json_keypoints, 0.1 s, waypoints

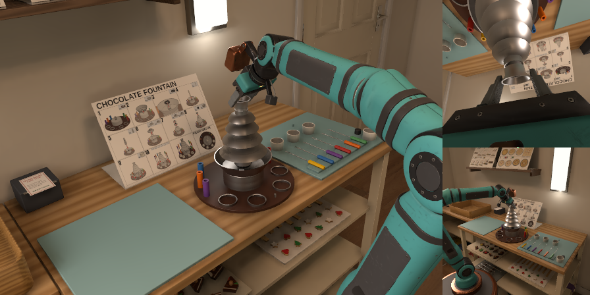R 510 -227 293, 64 -17 -75, 26 97 1, 56. Camera -136 676 729, 56 -69 -47, -79 -61 -5
{"arm": {"points": [432.8, -207.1, 382.6, 500.1, -263.8, 292.6, 519.9, -190.6, 293.2]}}

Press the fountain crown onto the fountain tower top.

{"arm": {"points": [432.7, -206.4, 384.5, 497.9, -270.0, 294.6, 521.1, -184.3, 294.6]}}
